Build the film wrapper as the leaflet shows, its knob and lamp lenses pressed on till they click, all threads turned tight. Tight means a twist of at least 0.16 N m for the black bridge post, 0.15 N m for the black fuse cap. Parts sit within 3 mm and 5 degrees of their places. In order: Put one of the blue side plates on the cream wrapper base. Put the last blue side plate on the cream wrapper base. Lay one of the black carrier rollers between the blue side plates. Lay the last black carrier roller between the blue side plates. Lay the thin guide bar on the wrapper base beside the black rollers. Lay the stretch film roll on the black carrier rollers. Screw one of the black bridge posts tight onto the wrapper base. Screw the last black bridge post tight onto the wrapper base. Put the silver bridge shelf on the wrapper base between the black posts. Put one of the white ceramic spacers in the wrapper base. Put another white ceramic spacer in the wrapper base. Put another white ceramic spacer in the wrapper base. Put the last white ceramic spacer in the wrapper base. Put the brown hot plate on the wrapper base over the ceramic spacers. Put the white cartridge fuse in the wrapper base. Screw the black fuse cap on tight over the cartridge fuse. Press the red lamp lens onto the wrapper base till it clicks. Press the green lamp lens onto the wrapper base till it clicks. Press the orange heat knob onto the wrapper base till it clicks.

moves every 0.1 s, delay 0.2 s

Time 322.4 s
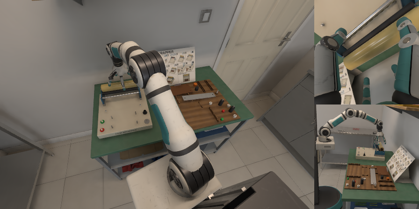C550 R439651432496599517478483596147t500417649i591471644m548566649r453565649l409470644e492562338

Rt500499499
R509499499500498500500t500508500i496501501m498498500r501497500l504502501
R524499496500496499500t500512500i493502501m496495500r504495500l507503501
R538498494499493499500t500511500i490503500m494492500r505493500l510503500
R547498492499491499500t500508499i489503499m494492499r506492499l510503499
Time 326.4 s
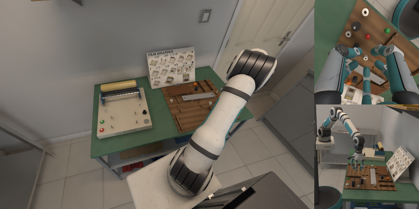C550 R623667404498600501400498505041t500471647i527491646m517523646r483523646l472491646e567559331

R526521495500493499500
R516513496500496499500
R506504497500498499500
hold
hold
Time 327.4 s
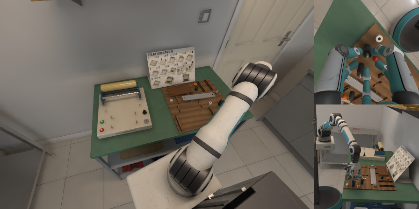C550 R639679401500600500400500491041t500471647i527491646m517523646r483523646l472491646e577571334

R498517499
R498518499
R499517499
R499514499
R499508499
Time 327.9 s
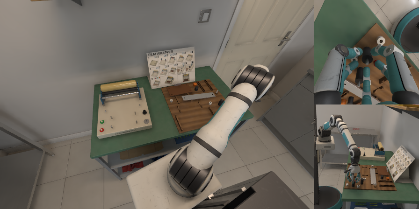C550 R639688401500600500400500491041t500471647i527491646m517523646r483523646l472491646e578574336

hold
hold
Rt500502500i499501500m499499500r501499500l501500500
Rt500506500i496502500m497496500r503496500l504501500
hold
Rt500506500i496501500m497496500r503496500l504501500
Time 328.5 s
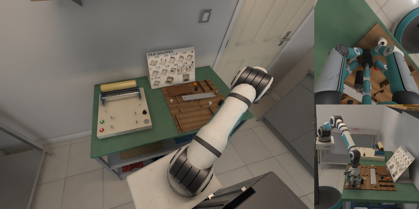C550 R639691401500600500400500491041t500471647i527491646m517523646r483523646l472491646e579576337

Rt500505500i495501500m497496500r503496500l504501500
Rt500505500m497496500r503496500l504501500
Rt500506500i495501500m497496500r503496500l504502500
Rt500501500i495502500m500499500r500499500l504502500
Rt500500499i495502500m500500499l505502500
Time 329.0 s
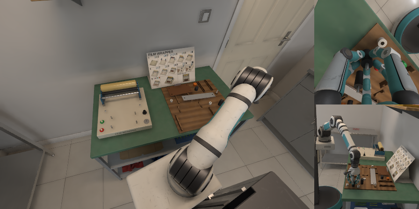C550 R639691401500600500400500491026t500480647i521493647m513518647r487518647l478493647e579576337

Ri500500499r500500499l505501500
Rt500507498i494502497m495493497r505494497l505501498
Rt500513495i486504492m490487493r510487492l512504493
Rt500513494i483505491m489485491r510485491l514505491
hold
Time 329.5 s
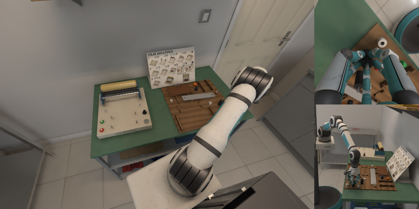C550 R639691401500600500400500491025t500481647i519494647m513518647r488517647l482494647e579576337

hold
Rr510487492
hold
R498499499
hold
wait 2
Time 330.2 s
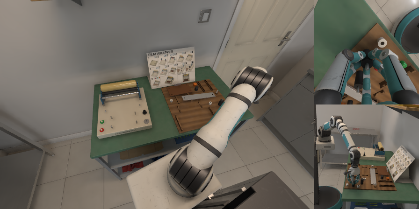C550 R638691401500600500400500491023t500482647i518494647m512517647r488516647l482495646e579576337

R499486500
R496474500
R485470500501496500500t500513493i484505491m490485491r511486491l515505491
R471476500500492500500t500512494i485505492m491486492r510487492l514504492
R458482501500489500500
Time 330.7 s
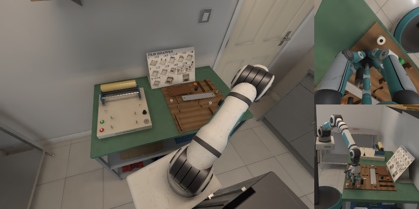C550 R638686401500600500400500491023t500482647i518494647m512517647r488516647l482495646e577573335

R451488501500487500500
R447490501500485501500
R447491501500485501500
R447493501500486500500t500513493i482505490m490484490r511485490l515505490
R447495501500486500500t500514492i480506488m489482488r512483489l517506489
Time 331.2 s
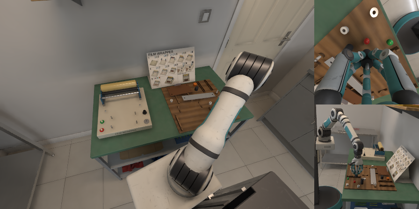C550 R616677402500600500405500470023t500482647i518494647m512517647r488516647l482495646e566559333

R446496501500485501500t500511494i485505491m491485491r510487492l513505492
R446497501500485501500t500512494i484505491r511486491l514505492
R446498501500486500500t500511494i485505491r510487491l513505492
R447498501500486500500
R447498500500486501500
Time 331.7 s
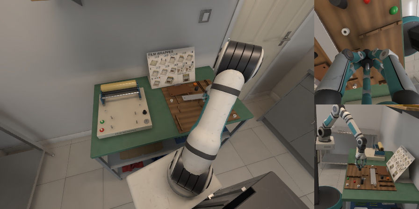C550 R588675403500600500416500446023t500482647i518494647m512517647r488516647l482495646e552551330

R447498501500486501500t500512494i484505491m490485491l514505492
R446499501500485501500
R446499501500485501500m491486491r510487492l513504492
R447499500500486500500
R448499501500486500500m490485491l514505492
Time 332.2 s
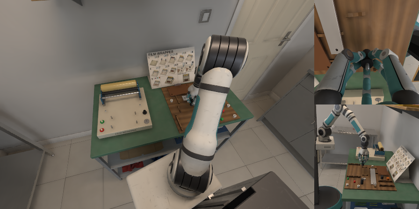C550 R559675404500600500433500425023t500482647i518494646m512517647r489516647l482495646e540546329

R447499501500486501500m491486491l513505492
R447499501500486501500m490485491r510486491l514505492
R447498500500486501500m491486491r510487492l513505492
R447499500500485501500t500513493i483506490m490484490r511485490l515505491
R447499501500485501500t500512494i484505491m490485491r511486491l514505492
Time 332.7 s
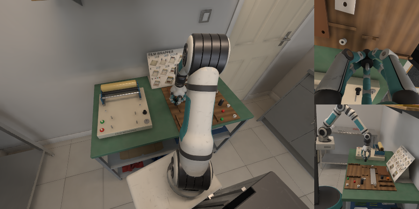C550 R531675405500600500455500411023t500482647i518494646m512517647r488516647l482495646e528545329

R448499501500486500500t500511494m491486491r510487492
R448499501500486500500t500512494m490485491r511486491
R447499502500486501500t500511494m491486491r510487492l513505492
R447499501500486501500t500512494m490485491r511486491l514505492
R448499501500485501500m491486492r510487492l513505493
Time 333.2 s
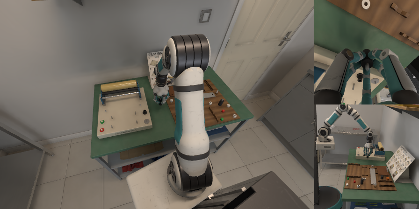C550 R503675406501600500481500402023t500482647i518494646m512517647r488516647l482495646e517546330

R449499501500486501500
R451499501500487501500m490485491r511486491l514505492
R460499501501489501500t500511494m491485491r510487491
R471499500500492501500
R486498500500495501500i485505491
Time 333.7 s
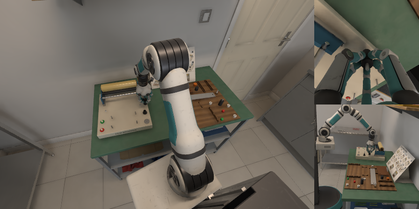C550 R475675407501600500507500400023t500482647i518494646m512517647r488516647l482495646e506550332

R496499500r510487492
Rl513504492
hold
hold
hold
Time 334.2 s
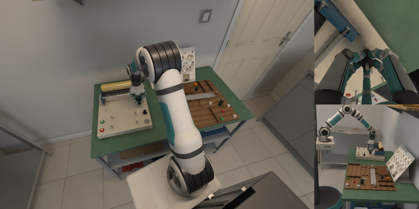C550 R466675407500600500515500401023t500482647i518494646m512516647r489516647l482495646e502552333

R503499499
R504499500
hold
hold
hold
R501500499
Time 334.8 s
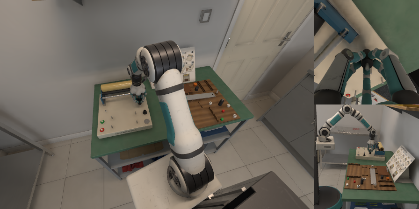C550 R467675407500600500515500401023t500482647i518494646m512516647r489516647l482495646e502552333

R501502498
R501504498
R501504499
R501504499
R501504500
R501505500
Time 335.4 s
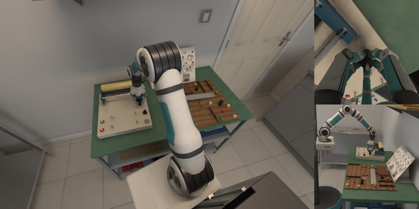C550 R467677407500600500515500401023t500482647i518494646m512516647r489516647l482495646e502553333

R501505500
R501504499
hold
Rt501512494i484506491m490485490r510486491l514505492
Rt501513494i482507490m489483489r512485490l516506491
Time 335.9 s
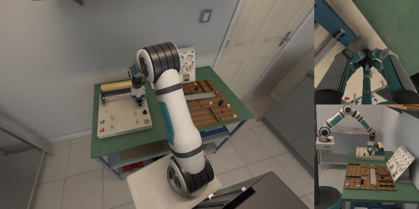C550 R467679407500600500515500401023t500482647i518494646m512516647r488516647l482495646e502554334

Rt501515492i480507488m488482488r513483488l518506489
R501500499500510500500t501516492i479508487m487481487r513482487l519506488
R501499499500531500500t501515492
R501499498500547500500t501515492
R501499498500552500500
R501499499500553500500
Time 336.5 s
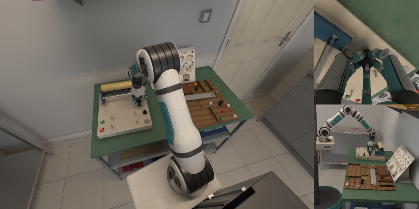C550 R467679407500600500486500401022t500482647i518494646m512516647r489516646l482494646e502554334

R500499499500553500500
R500499499500553500500
R500499499500553500500
R500499499500553500500
R500499499500553500500
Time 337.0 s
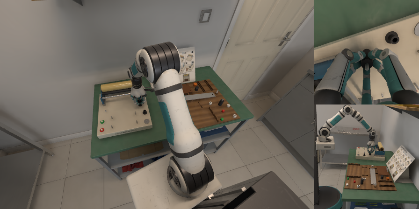C550 R467679407500600500410500456022t500482647i518494646m512516646r488516646l482494646e501554334

R500499499500553500500
R500499499500553500500
R500499499500553500500
R500499500501553500500
R500499500501553500500
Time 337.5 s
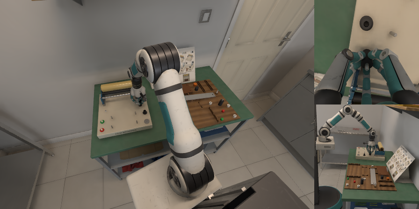C550 R467679407500600500413501550022t500482647i518494646m511516646r488516646l482494646e501554334

R500499500500553500500
R500499500500554501500t501516491r514483488l519507488
R500498500500554500500
R500498500500553500500
R500499500501553500500
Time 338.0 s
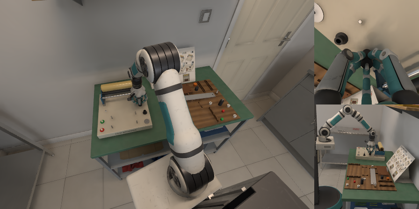C550 R467679407500600500494500600022t500482647i518494646m512516646r488516646l482494646e501554334

R501498500501553500500
R501498500500553500500
R501498500500553500500
R501498500500553500500
R501498500500553500500
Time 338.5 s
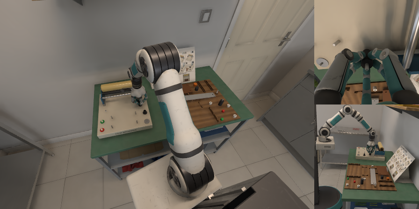C550 R467679407500600500579500561022t500482647i518494646m512516646r488516647l482495646e502554334

R501498500500553500500t501510495i486505493m492487493r509488493l513504493
R501498500500553500500t500502499i497501499m498497499r502497499l503501499
R502499500500553500500t500499500i501500500m500501500r500501500l499500500
R502499499500553500500
R501499499500546500500t500500499m500500499r500500499l500500499
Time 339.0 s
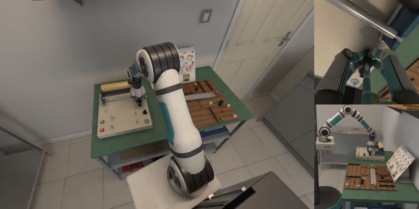C550 R467679407500600500595500469024t500481647i519494647m512517647r488517647l481494646e501554334

R501498499500510500500t500500499i501500499m500501499r499500499l500500499
R501498499500470500500t500497499i503499499m502503499r498503499l497499499
R501497499500450500500t500492500i507498500m504506500r496505500l493497500
R501497499500447500500t500493500i506498500m503504500r497504500
R501497500500447500500t500496500i503499500m501501500r499502500l496499501
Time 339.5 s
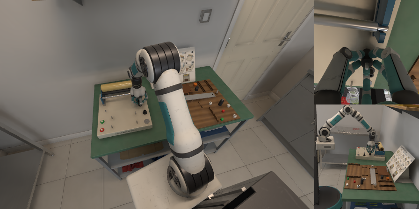C550 R467679407500600500589500453030t500478647i521493646m514519646r486519646l479494645e502554334

R501498500500446501500t500500499l500500501
R501498500500446501500t500501500
R502499499500447500500
R501499499500447500500
R501499499500447500500
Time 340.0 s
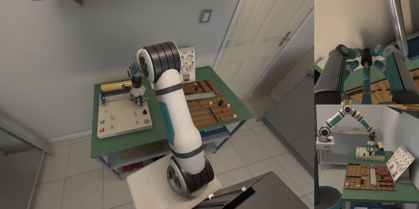C550 R467678407500600500588500548037t500473646i526492646m515521646r485522646l475492647e502553334

R501499500500447500500
R501499500500446500500
R501499500500446500500
R501499499500447501500
R501499499500447501500
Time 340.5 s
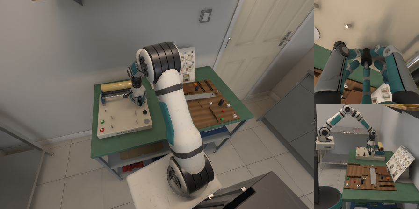C550 R467678407500600500508500600037t500473647i526492646m515521646r485522646l475492647e502553334

R501499499500447500500
R501499500500447500500
R501499500500446500500
R502499500500446500500
R501499499500447500500
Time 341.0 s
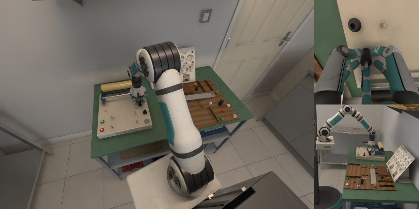C550 R467678407500600500422500562037t500473647i526492646m515521646r485522646l475492647e502553334

R501500499500447500500
R501500499500447500500
R501499500500447500500
R501499500500446500500
R501500499500446501500t500501500l501500500
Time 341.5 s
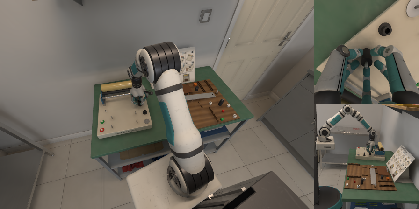C550 R467678407500600500405500469037t500473647i526492646m515521646r485522646l475492647e502553334

R501500499500447501500t500505500i497501500m498497500r502497500l505501500
R501501499500447500500t500505500i496501500r502496500l505502500
R501501500501447500500t500505500m498496501l505502500
R501501500500447501500t500505500i496501500m497496500r502496500l505502500
R501500499500460501500t500505500i496502500m497496500r503496500l505502500
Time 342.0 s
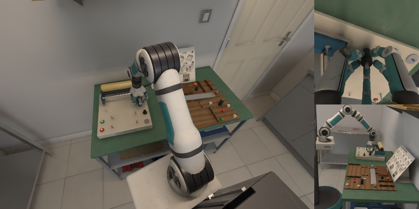C550 R467679407500600500473500404030t500478647i523492646m514519646r486519646l479493647e502554334

R501500499500481500500t500501499i496502500l506502499
Rt500500499i496502500m500499499r500501500l501500499
Rt500506497i495502497m496493496r504495497l507503496
Rt500513495i487504493m491487492r509489493l515506492
R501500499500514500500t500515493i483505490m488483490r511485490l519507489
R502499499500535500500t500512494i487504492m491486491r509488492l516506491
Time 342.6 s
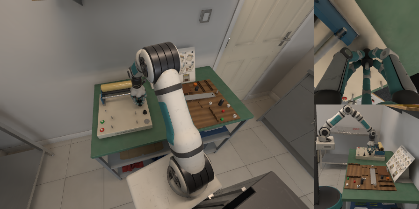C550 R467679407500600500519500402025t500480647i520494647m512518647r488517647l482493647e501554334

R502499499500549500500t500514492i484506490m488484489r510486490l518506489
R502499499500553500500t500515492i482507489m487482488r511484489l520507488
R501499498500554500500t500516491i481507488m487482487l521507487
R501499498500554500500
R501499498500554500500
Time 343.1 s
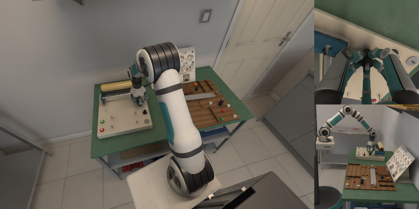C550 R467679407500600500458500409022t500482647i519493646m512517647r489515646l483494647e502554334

R501499498500554500500l521508487
R500499498500554500500
R500499499499554500500
R500499499499553500500
R500499499500553500500
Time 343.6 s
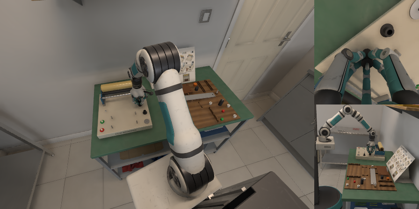C550 R467679407500600501401500485022t500482647i519494646m511517646r489515646l483494647e502554334

R500499499500554500500
R499498499500554500500
R499498499500554500500
R499498499500554500500
R499498500500554500500
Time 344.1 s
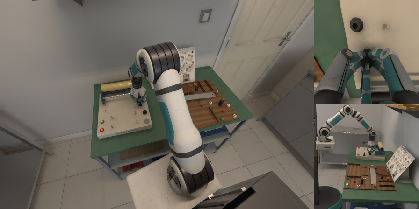C550 R467679407500600500433500574022t500482647i519494646m511517646r489515646l483494647e501554334

R500498500501554500500
R500498500501554501500
R500498500501553501500
R500498501500553500500
R500498501500553500500
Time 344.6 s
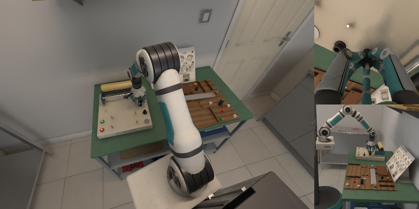C550 R467679407500600500525500597022t500482647i519494646m511517646r489515646l483494647e502554334

R500498501500554500500
R500498501501554500500
R501498500501554500500
R501498500501553500500t500509496i489504495m493489494r507490495l512504494
R501498501500553500500t500501500i499500500m499499500r501499500l501500500
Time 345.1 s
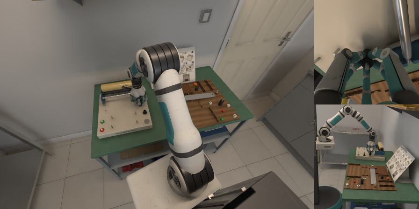C550 R467680407500600500594500533022t500482647i519494646m511517646r488515646l483494647e501554334

R501498500500553500500t500499500i501500500m500501500r499500500l499500500
R502499500500554500500r500500499
R502499500501541500500t500499499i500500499m500500499r500500499l500500499
R502498500500501500500i501500499m500500499r499500499l500500499
R501497499500465500500t500496499i504499499m502503499r497503499l497498499
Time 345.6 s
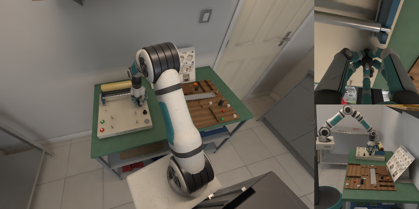C550 R467679407500600500580500440026t500480647i520493646m512518647r488517647l481494647e501554334

R501497499500449500500t500493500i506498501m504504500r496506500l493497499
R501497499500446501500t500494500l493498499
R501498499500446501500t500497500i503499501m502501501r499502501l496499500
R501498500500447500500i500501500l499500500
R501498500500447500500i499501500
